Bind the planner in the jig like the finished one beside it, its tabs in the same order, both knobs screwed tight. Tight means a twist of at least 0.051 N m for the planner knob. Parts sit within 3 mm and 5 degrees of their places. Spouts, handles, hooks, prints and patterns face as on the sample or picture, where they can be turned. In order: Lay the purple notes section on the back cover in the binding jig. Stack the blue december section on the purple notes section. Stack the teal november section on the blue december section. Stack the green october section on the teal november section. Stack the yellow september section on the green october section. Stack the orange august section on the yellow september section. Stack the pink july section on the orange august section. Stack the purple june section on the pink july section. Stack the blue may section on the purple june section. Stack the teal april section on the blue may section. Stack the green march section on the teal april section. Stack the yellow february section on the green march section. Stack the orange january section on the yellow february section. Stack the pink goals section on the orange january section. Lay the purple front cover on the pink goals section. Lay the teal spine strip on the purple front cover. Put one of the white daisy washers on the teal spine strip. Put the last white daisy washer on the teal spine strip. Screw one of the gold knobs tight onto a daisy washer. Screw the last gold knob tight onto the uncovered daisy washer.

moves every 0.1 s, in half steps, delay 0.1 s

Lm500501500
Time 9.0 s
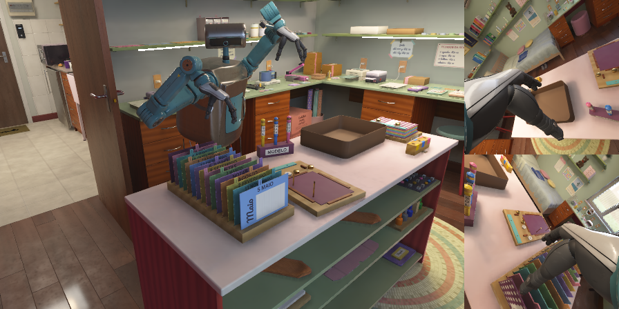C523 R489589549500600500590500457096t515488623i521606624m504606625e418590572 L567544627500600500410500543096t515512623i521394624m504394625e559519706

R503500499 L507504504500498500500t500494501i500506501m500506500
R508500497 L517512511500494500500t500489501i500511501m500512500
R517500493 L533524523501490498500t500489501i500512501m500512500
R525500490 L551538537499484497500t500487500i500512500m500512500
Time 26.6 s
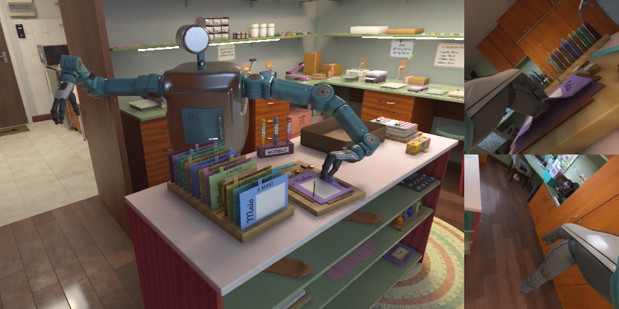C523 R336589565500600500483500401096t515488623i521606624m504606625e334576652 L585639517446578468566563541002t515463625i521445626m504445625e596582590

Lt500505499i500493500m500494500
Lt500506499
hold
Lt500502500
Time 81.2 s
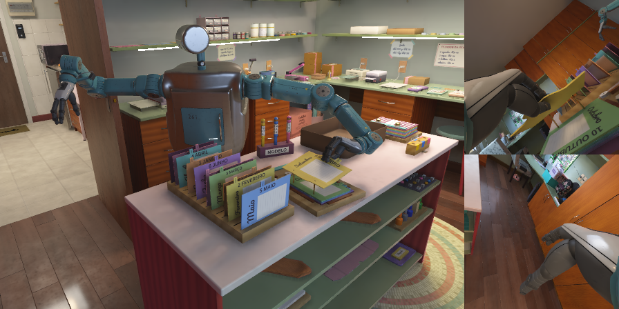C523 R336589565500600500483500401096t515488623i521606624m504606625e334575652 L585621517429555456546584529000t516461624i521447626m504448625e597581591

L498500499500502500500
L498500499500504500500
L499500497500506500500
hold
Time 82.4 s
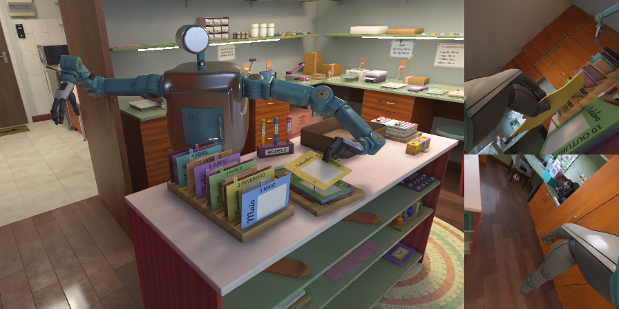C523 R336589565500600500483500401096t515488623i521606624m504606625e334575652 L586621517427555459547584527000t516461624i521447626m504448625e595583588

L501508503
L500514500502500496500
L498522499507500490500
L496530498511500483500
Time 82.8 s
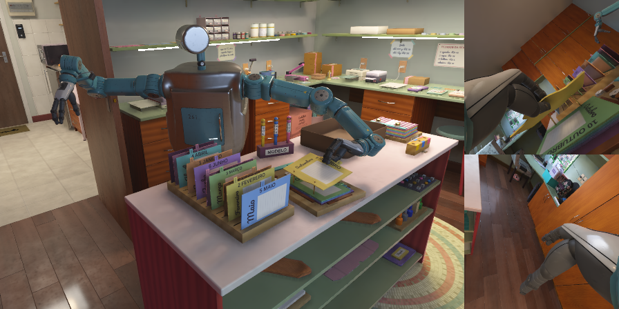C523 R336589565500600500483500401096t515488623i521606624m504606625e334575652 L586624517429558460550582529000t516461624i521447626m504448625e595584587

L496540498514500478500
L496548498514500476500e499488497
L496542498513500479500
L499530497507500486500
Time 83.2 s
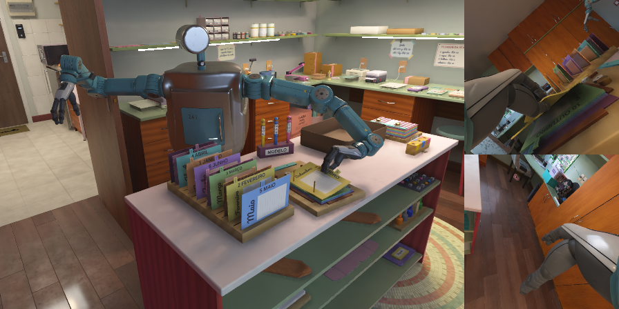C523 R336589565500600500483500401096t515488623i521606624m504606625e334575652 L585634517439572466562570536000t516461624i521447626m504448625e595582587

L500516500504500493500
hold
hold
hold
Lt500494498i500503499m500502499
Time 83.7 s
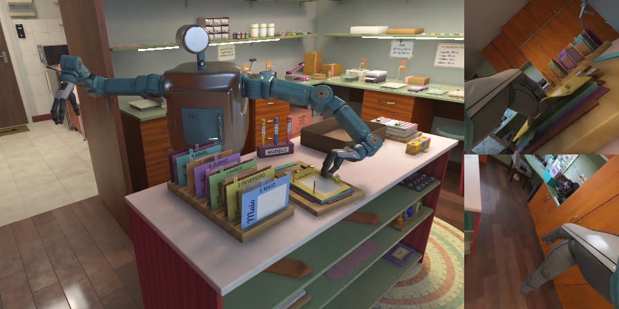C523 R336589565500600500483500401096t515488623i521606624m504606625e334575652 L585636517441574467564567537000t516461624i521447626m504448625e595582587

L498500499t499500500i500501500m500501500
Lt500501500i500499500m500499500
Lt500501500i500498500m500498500
Lt500501500i500497500m500497500
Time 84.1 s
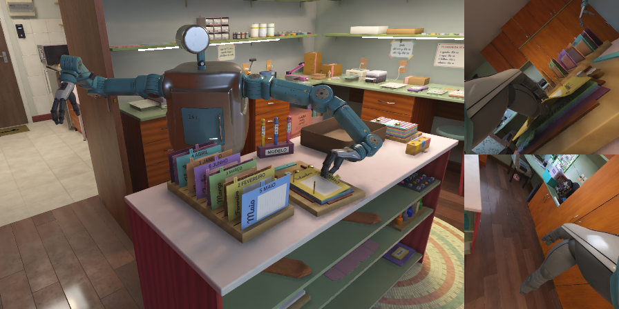C523 R336589565500600500483500401096t515488623i521606624m504606625e334575652 L585636517442574467564567537001t515464624i521447625m504447625e595582587

Lt500501499i500496500m500496500
Lt500507499i500491500m500491500
Lt500508499
Lt500506500
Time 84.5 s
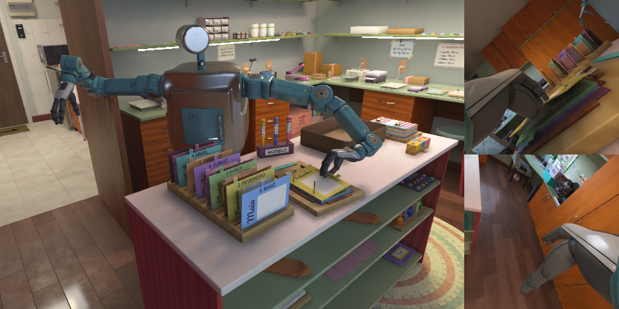C523 R336589565500600500483500401096t515488623i521606624m504606625e334575652 L585636517441574467564567537017t515470624i521438625m504438625e595582587

Lt500502501
hold
hold
L505500503
L516498508
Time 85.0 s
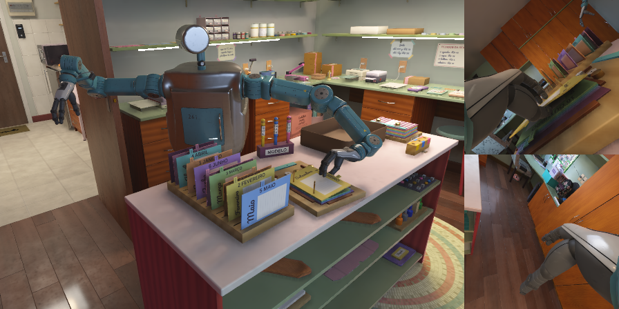C523 R336589565500600500483500401096t515488623i521606624m504606625e334575652 L585636517441574467564567537018t515471624i521437626m504437625e595582587

L526496515
L536494523
L532494521501496498500
L516492513500490500500t500499500
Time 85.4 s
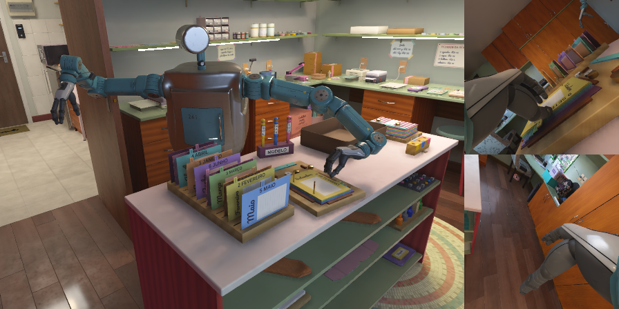C523 R336589565500600500483500401096t515488623i521606624m504606625e334575652 L592635521442575467564567538018t515471625i521437626m504437625e595583588

L498490504500480500500t500498500
L485486499500472500500
L478482495500466500500t500499500
L472480493501462498500
